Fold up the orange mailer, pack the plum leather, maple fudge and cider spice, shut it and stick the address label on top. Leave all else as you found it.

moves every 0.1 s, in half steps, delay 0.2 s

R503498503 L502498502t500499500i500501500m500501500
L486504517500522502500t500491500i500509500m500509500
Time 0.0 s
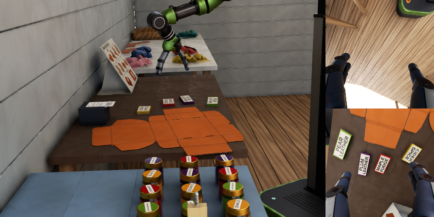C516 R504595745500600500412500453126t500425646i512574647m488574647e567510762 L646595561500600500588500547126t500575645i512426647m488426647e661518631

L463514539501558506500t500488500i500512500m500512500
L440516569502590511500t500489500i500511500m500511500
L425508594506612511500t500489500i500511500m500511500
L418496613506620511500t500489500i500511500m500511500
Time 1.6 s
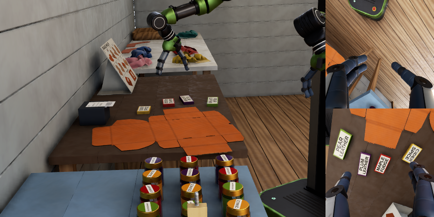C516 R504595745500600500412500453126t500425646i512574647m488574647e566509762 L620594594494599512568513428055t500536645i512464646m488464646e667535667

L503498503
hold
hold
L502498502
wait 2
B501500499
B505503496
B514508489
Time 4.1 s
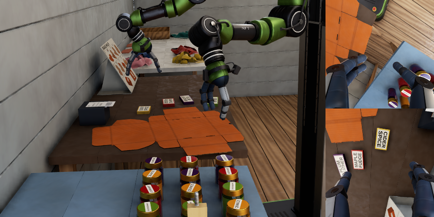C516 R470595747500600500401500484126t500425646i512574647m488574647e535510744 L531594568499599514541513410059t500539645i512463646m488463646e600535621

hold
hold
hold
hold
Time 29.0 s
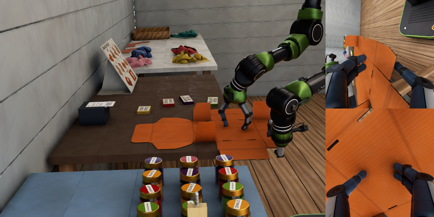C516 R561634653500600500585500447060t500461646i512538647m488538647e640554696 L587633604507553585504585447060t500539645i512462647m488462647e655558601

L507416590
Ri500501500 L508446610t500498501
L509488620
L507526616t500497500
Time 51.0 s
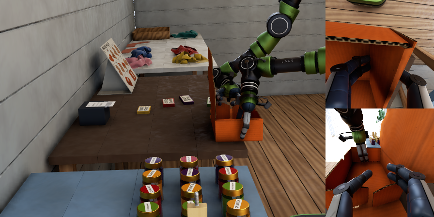C516 R556617675472516405405481525032t500475645i512524646m488524647e618548720 L561632620481598495497495400032t500522644i512472646m488474646e648557604

Rm500498499 L501500490520504499500t500492498i500507499m500508499
L501500490532506498500t500492498i500507498m500508498
L501500490544508497500t500491498i500507499m500508499
L502500492550510497500t500491498i500507499m500509498
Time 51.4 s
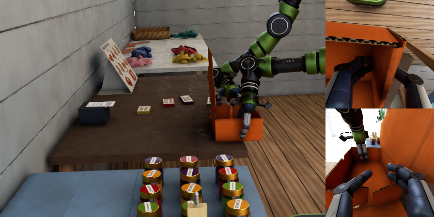C516 R556617675472516405405481525032t500475645i512524646m488524647e618548720 L561632619481598498496498400019t500516643i512479645m488480645e649557603

L502502492552510497500t500491497i500507499m500509498
L502500494550510499500t500490497i500507499m500509498
Rm500498500 L500500496536506500500t500489496i500506498m500508497
L500498500522504501500t500489496i500506498m500508497
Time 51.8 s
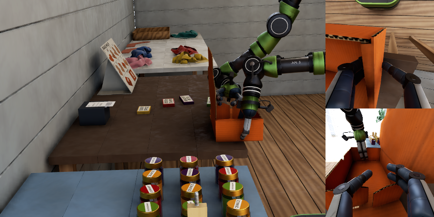C516 R556617675472516405405481525032t500475645i512524646m488524646e618548720 L561632618483596523492521403008t500511642i512485644m488486644e654558601

Lt500488495i500508497m500510496
Lt500488495m500511495
Rm500498500 L500500504t500487495i500509497m500512495
Li500510497m500513495
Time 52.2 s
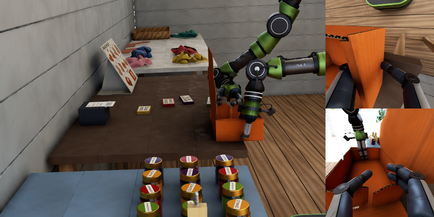C516 R556617675472516405405481525032t500475645i512524646m488524646e618548720 L562632617484591538489536407005t500509642i512487644m488487645e656558601

R506504498500498502500t500495500i500505500m500502500
R508492496503500514500t500484500i500513500m500513500 L500500506496498500500t500490496i500507497m500510496
R510478491508500530500t500481500i500514500m500516500 L500500506492498500500t500492497i500505497m500508496
R513464487510502541500t500481500i500510500m500515500 L500498506488498501500t500494498i500503498m500507497
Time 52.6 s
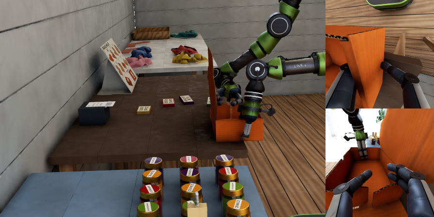C516 R556617675472516405405481525035t500474645i512526647m488526647e618548720 L562632617484591538489537408004t500509642i512487645m488488645e656558601

R515448483515502555500t500487499m500510500 L502498504488498501500t500495499i500503499m500507497
R517438479518504567500m500501500 Lt500496499i500503499m500507497
R518438469524500575500t500497499m500497500 Lt500495499m500507498
R516444459529492576500t500503500
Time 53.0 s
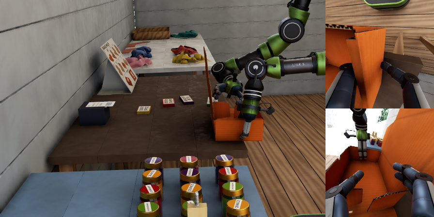C516 R557612673468515406411460524069t500454645i512537647m488542647e630553717 L561632618483593533490531406006t500509643i512486645m488487645e656558601

R509450447535484576500t500507501
R498458436540476572500t500508501 Li500504499m500508497
R490464424542474570500
R481468415544472570500 Lt500496499
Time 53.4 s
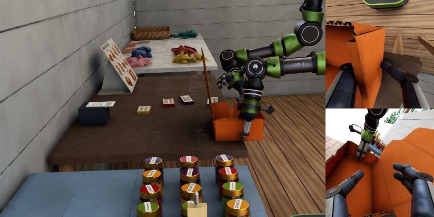C516 R558604667466516407433426512065t500456645i512538647m488539647e647557713 L561632618483593532490530405006t500509643i512486645m488487646e656558601

R481474407544472568500
R478478405546472567500t500501500
R478486397542474564500
R476490391537478556500
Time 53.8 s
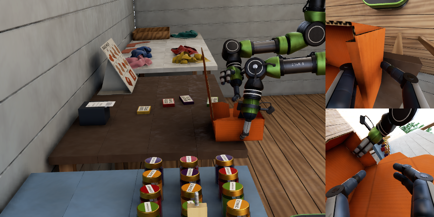C516 R556600654473526407464408485061t500460646i512538647m488538647e650557711 L561632618483593532490530405006t500509644i512486645m488487646e656558601

R469496380525486543500
R460500368
R456508358505498514500
R453514352500502508500
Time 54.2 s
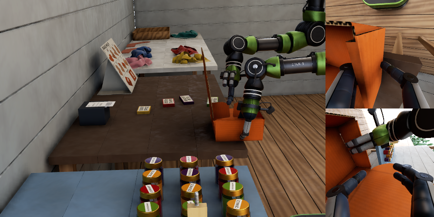C516 R552599638474535410494406466061t500461646i512538647m488538647e648557709 L561632618483593532490530405006t500509644i512486645m488487646e656558601

R463524382
R477536423
R492542466 L502500502498500500500
R499542490 L502500502494498500500
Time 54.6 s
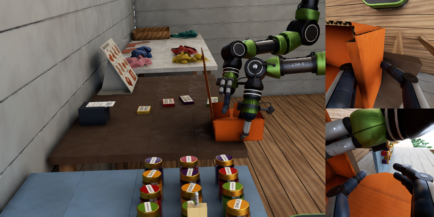C516 R546601617473534410499406465061t500461646i512538647m488538647e638555701 L561632618483593532490530405006t500509644i512486645m488487646e656558601

R502536500 L502500504490498501500
R502532502 L502500504488498501500
R502530502t500496500 L502500504490498501500
R502528500t500491501
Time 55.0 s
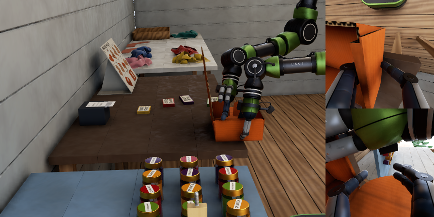C516 R545607614472534410499406465055t500466645i512538647m488538647e635554699 L561632618483594529491527404006t500510644i512487645m488487645e655558601

Rt500487501 Lt500494498
Rt500482502
Rt500478502 Lm500507497
Rt500475502
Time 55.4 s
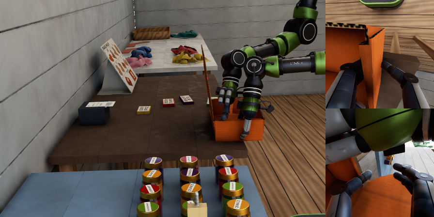C516 R545609614472534410499406465047t500474643i512538647m488538647e634553698 L561632618482595525491524403005t500510644i512487645m488488645e655558601

Rt500473502
Rt500470501
Rt500469500
Rt500468500
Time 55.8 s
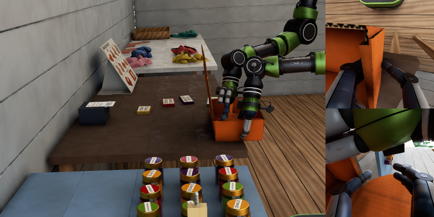C516 R545608614472535411499407464049t500472644i512538647m488538647e634553698 L561632618482595525492524403005t500510644i512487645m488488645e655558601

Rt500467499
Rt500466499
Rt500465498
R504514504494498500500t500464498 L500500500502500500500t500496499i500502499m500505498
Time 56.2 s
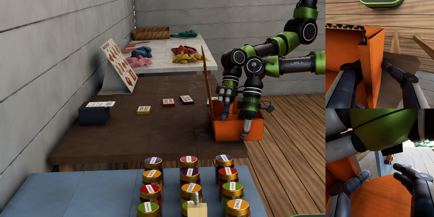C516 R545608614472535411499407464053t500468644i512538647m488538647e634553698 L561632618482595525491524403006t500510644i512487645m488488645e655558601

R504478506486498503500t500464497 L500500500510502499500t500499500i500501500m500501500
R505446510478496505500t500464497 L502498498514502499500t500501500i500499500m500499500
R507436514476496505500 L500496498514502499500t500503500i500498500m500498500
R512440531t500480496 L502494500t500504500i500497500m500497500
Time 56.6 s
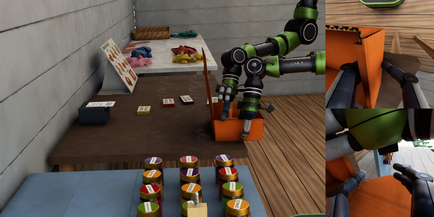C516 R545605614472533410499406466066t500455646i512538647m488538647e634553698 L561632618482595527491526404007t500511644i512486645m488487646e655558601

R524456571494498500500t500494498 Lt500508500i500495500m500495499
R538474610508498498500t500511502 L504494504500500500500t500516501i500485501m500485500
R548488637516498495500t500524503 L498496508492500498500t500519501i500483501m500484501
R553498649522496493500t500525503 L495498510486498497500i500488501m500487501
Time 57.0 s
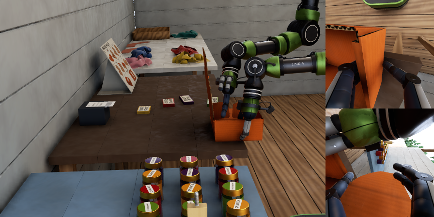C516 R546597620473526407501404473088t500433642i512538647m488538647e639555702 L561631618483593532491530405017t500516645i512482646m488483646e656558601

R553502653524496493500t500518501 L489498513482498495500i500494500
R553504655526496492500 L489500513480496495500
R553506655525498490500 L489500513480496493500
R555508655523498491500 L489500515480496495500t500501500i500499500
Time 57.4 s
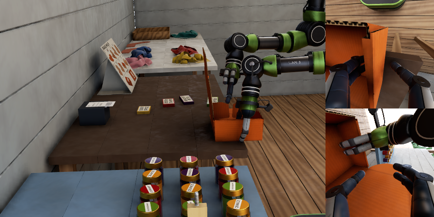C516 R553597642475537410498407463063t500459646i512538647m488538647e649557709 L560631619484595525492524403048t500533645i512468647m488468647e654558601

R557514655518502491500 L489500515480498495500
R557520655512508491500 L489500515480498495500
R559526653508512492500 L489502511478498493500
R559532651505514490500 L488502509478498495500
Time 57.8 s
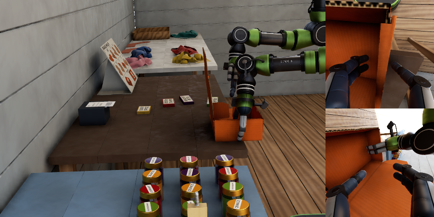C516 R561598666477548415495412452061t500460646i512538647m488538647e658558711 L558631621487598515494514401049t500534645i512467647m488468647e648557603

R557540649503514490500 L488502507478498495500
R555548647503514490500 L488502505482498495500
R553556645504514492500 L492502502486498497500
R548564643504514494500
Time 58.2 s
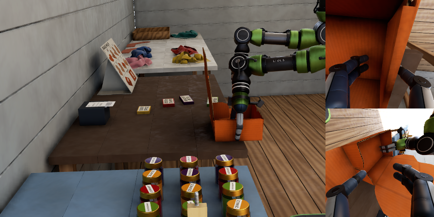C516 R568603689473551418487414451061t500461646i512538647m488538647e665557711 L557632622490599503495503400049t500534645i512467647m488468647e642557606

R544576638504514496500
R540586632504514498500
R535598626504512498500
R529596613504510498500
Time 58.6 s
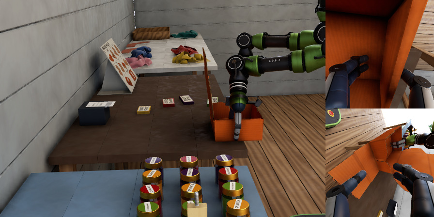C516 R575613711469553421481415451061t500461646i512538647m488538647e666557708 L556632622491600498496498400049t500534645i512467647m488468647e639556608

R521572579
hold
hold
hold
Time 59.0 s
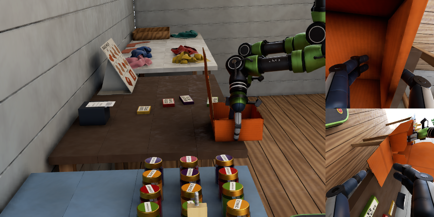C516 R578627727466553423478415451061t500461646i512538647m488538647e660558711 L556632622491600498496498400049t500534645i512467647m488468647e638556608

hold
hold
hold
hold
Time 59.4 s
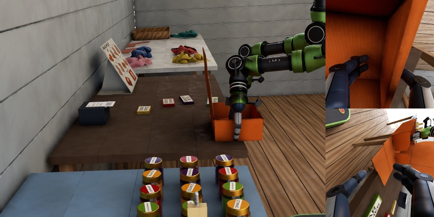C516 R579628728466554423478416451061t500461646i512538647m488538647e659558711 L556632622491600498496498400049t500534645i512467647m488468647e638556608

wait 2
R503546518 L502504504
R502592532 L500508508498500500500
R495634524496502502500 L500512508
R488646499494502504500 L500514506
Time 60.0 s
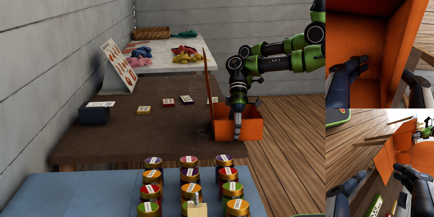C516 R579630729466554423478416451061t500461646i512538647m488538647e659558712 L556632623491600498496498400049t500534645i512467647m488468647e638556608

R482628463494502504500 L500512502498500500500
R478592439494500502500 L502512498
R480520437490492505500 L502512496i500497502
R483448449486482507500 Li500496502m500499500
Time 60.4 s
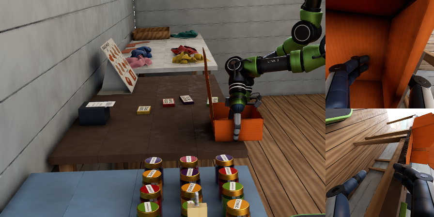C516 R576651729465550421479414454061t500461646i512538647m488538647e648557720 L556633624492600497496497400048t500534645i512470645m488468647e637556609

R483388453482470507500 Li500495502
R483354445480462507500 Li500495503
R472346430482458509500 Li500494503
R459350414485458511500
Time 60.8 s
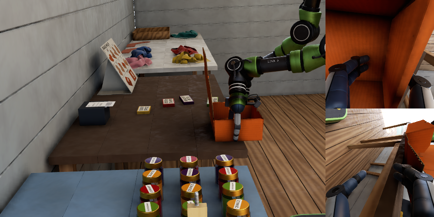C516 R574645721471544415486410458061t500461646i512538647m488538647e646556720 L555633624492600498496498400048t500534645i512469645m488467647e637556609

R446362401491462513500 Li500493503
R440380391497466512500i500502500
R451410377 Li500492504
R466444370500488506500
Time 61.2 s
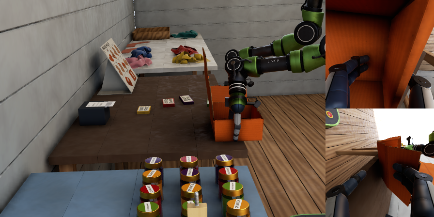C516 R568623708487537408499407463060t500461646i512537647m488538647e648557717 L555633624492600498496498400049t500534645i512469645m488467647e637556609

R485474377i500502500
R492492396504498502500 Li500491503
R495504420524502499500 Li500490503
R498512438550502497500
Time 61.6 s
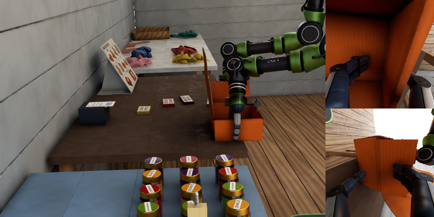C516 R563614689493538408505408462060t500461646i512538646m488538647e649557714 L555633624492600498496498400049t500534645i512469646m488467647e637556609

R499518452566504496500 Li500490503
R500524462570506496500 Li500489503
R500530474558506499500i500502501
R499534484544504499500 Li500488503
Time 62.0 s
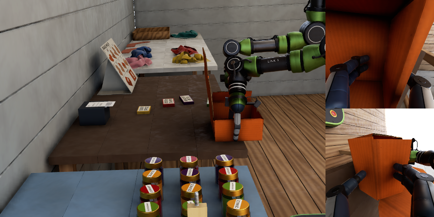C516 R563616680493558419503419442060t500461646i512538646m488538647e652557712 L555633624492600498496498400049t500534645i512469646m488467647e637556609

R500528492
Li500488503
Ri500498500
Li500487503
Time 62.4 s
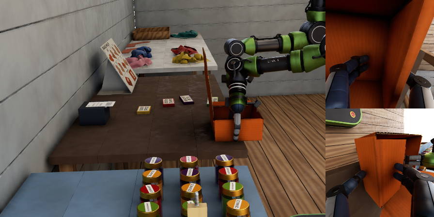C516 R563621678492574434502434425062t500461646i512540647m488538647e653557711 L555633624492600498496498400049t500534645i512468646m488467647e637556609

hold
Ri500497500
R500502498504500500500t500504500i500499500 Li500486503
R504512494524502501500t500505500i500500499
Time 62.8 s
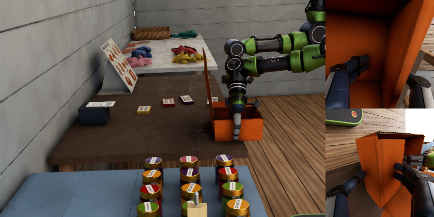C516 R563622678492575434502434425062t500461646i512540647m488538647e653557711 L555633624492600498496498400049t500534645i512468646m488467647e637556609

R505520488546504503500t500505500i500501500
R505526486560506506500t500505500
R503528486563506510500t500505500 L502512500498500502500i500485503
R501528490563508510500t500505500 L502504498508500502500
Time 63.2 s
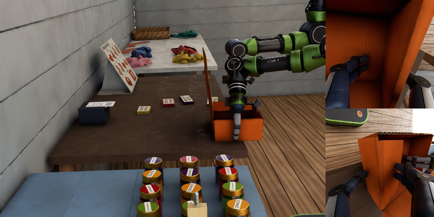C516 R564624677491583445501445417058t500465646i512541646m488538647e653557711 L555633623492600498496498400049t500534645i512468646m488467647e637556609

R502530492561508510500t500501500 L504496498520500501500
R500528494559510509500t500505499i500494500m500495500 L504488498532502498500i500485502
R500526496556508507500t500504499 L504482496538502498500
R500520498550508503500t500505499m500494500 L502476496544504499500i500503499
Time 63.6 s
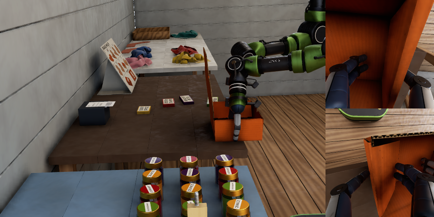C516 R564628676484595474500474403054t500469646i512542647m488539647e651557709 L556633623492600504495504400053t500534645i512460649m488467647e638556608

R500516502544508501500t500505499i500495499m500495499 L504478494542504500500i500511498
R500510504530506500500m500495499 L502484498532502500500i500512498
R500506508t500504500i500495500 L502492502
R502502508t500504499m500495500 Li500504499
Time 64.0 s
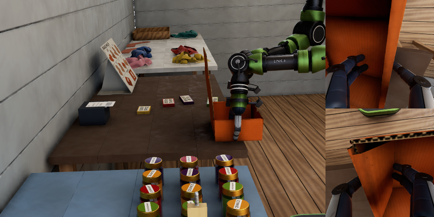C516 R563631677481598500496500400044t500474645i512536646m488534646e645556704 L556630623493596526494525403053t500534645i512461648m488467647e643557605

R503500510t500504499i500496500 L502498504
R503500512502500500500t500505499i500495500m500494500
R503500510t500506499i500494499
R503500510500500500500t500506499i500494499m500493499
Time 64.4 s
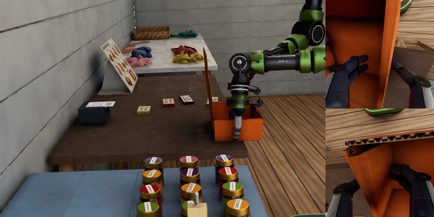C516 R563632678481598505495504400038t500477644i512533646m488531646e644556702 L556629624493595531494530405050t500534645i512467647m488467647e644557604

R503500510494500500500t500507499i500493499m500493499
R503500510480496501500t500507498i500493499m500492498
R503500510466494502500t500508498i500493499m500491498
R505500510456492503500t500508498i500493499m500491498
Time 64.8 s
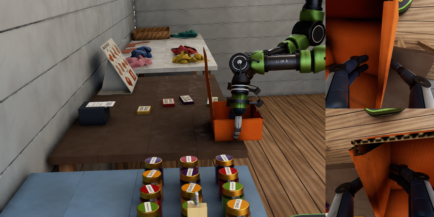C516 R563632680481598505495504400029t500482644i512528646m488527646e644556703 L556629624493595531494530405050t500534645i512467647m488467647e644557604

R505500510452490503500t500508498i500492499m500491498
R504502508450490505500t500508498i500492499m500490498
R502502508450490505500t500509498i500491498m500489498
R502500506462494504500t500509497i500489497m500488497
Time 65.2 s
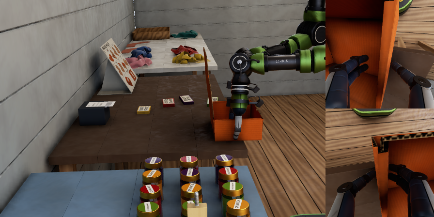C516 R564632680481597483499482402023t500485643i512526646m488524646e650557707 L556629624493595531494530405050t500534645i512467647m488467647e644557604

Rt500510497i500488497m500486496
R502500500i500487496m500484495
Rt500511496
hold
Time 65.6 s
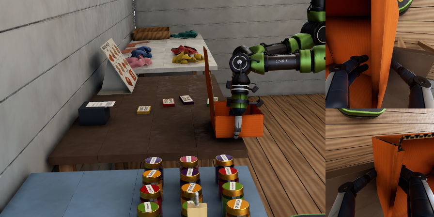C516 R564632681481591464503464407021t500487643i512526646m488524646e655558711 L556629624493595531494530405050t500534645i512467647m488467647e644557604

Rt500513495i500486495m500484494
R502500500496498500500
R502502502486496501500t500514495i500485495m500482494
R502504504472494502500
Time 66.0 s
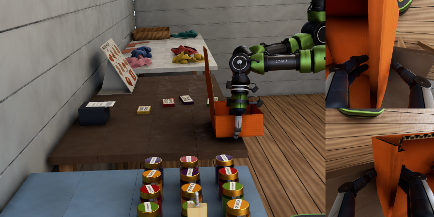C516 R564632681481591464503463407021t500487643i512525646m488524646e656558711 L556629624493595531494530405050t500534645i512467647m488467647e644557604

R502504506462492502500t500515494i500484495m500481494
R502504508456492503500
R502502508456492503500t500515494i500483495m500480493
R502500508458492504500
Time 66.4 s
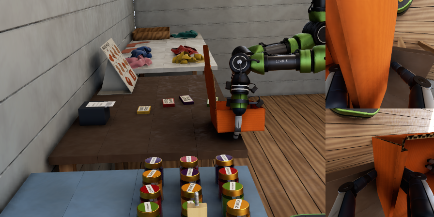C516 R564632681482586452506452413019t500488642i512524646m488523646e657558711 L556629624493595531494530405050t500534645i512467647m488467647e644557604

R500498506466494504500t500514495i500483494m500480492
R500496504
R502496500498500500500
R502498496516504499500 L502502500500500500500i500502500
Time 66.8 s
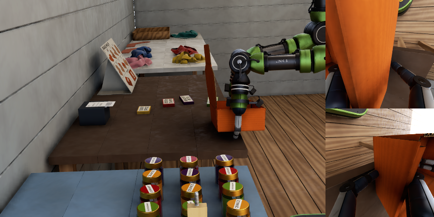C516 R564632682483574435509436424013t500490642i512521645m488519646e658558712 L556629624493595531494531405051t500534645i512466646m488467647e644557604

R500498494532506498500
R500498492540508498500 Li500502500
R500496492544508499500
R500496492544508499500
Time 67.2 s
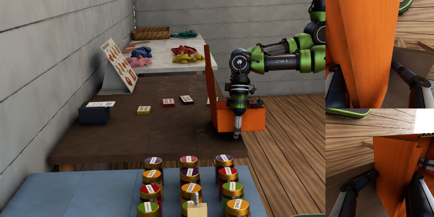C516 R564632682483580443507443418012t500490642i512520645m488519646e658558712 L556629624493595531494531405050t500534645i512467646m488467647e644557604

R500498494532506500500 Li500499500
Rt500516493m500483493
hold
hold
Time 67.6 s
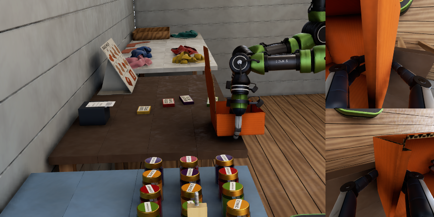C516 R564632681481590461504461408011t500489643i512518644m488517645e656558711 L556629624493595531494531405050t500535646i512467646m488467647e644557604

hold
Lt500499500
R502502500498500500500
R502502502488498501500
R502504504474496502500
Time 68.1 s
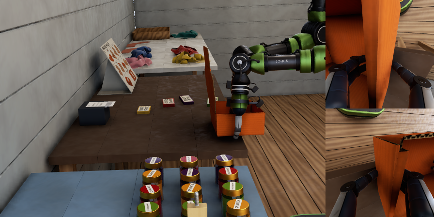C516 R564632681481591463504463407011t500489643i512518644m488517645e656558711 L556629624493595531494531405051t500535646i512467646m488467647e644557604

R502504506462494502500
R502504508456492503500
R502502508456492503500
R502500508460492504500 Lt500498500
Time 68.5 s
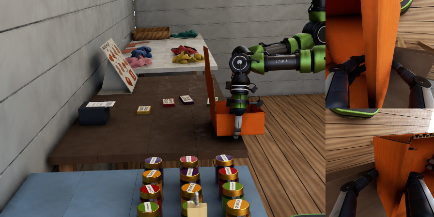C516 R564632681482586452505452413010t500490643i512518644m488517645e657558711 L556629624493595531494531405051t500535646i512467646m488467647e644557604

R500498506468494504500t500515493i500488496m500483493 Lt500499500i500501500
R502498504478496503500 Lt500501500
R502498502496500502500 Lt500501500
R502500498514502499500
